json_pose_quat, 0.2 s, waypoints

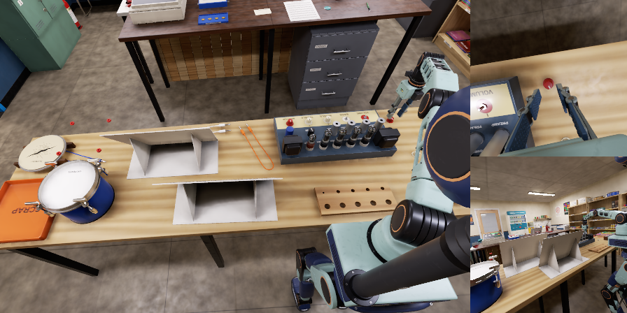R 650 -323 60, 1 -1 -100, 11 -99 2, 40. Base. Camera -153 432 945, 57 2 -82, -5 -100 -6
{"arm": {"position": [0.650, -0.323, 0.060], "rotation": [0.007, 0.998, 0.057, 0.005], "gripper": 0.040}, "base": [0.000, 0.000, 0.000]}

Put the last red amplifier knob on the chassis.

{"arm": {"position": [0.655, -0.324, 0.048], "rotation": [0.009, 0.992, 0.122, 0.001]}}
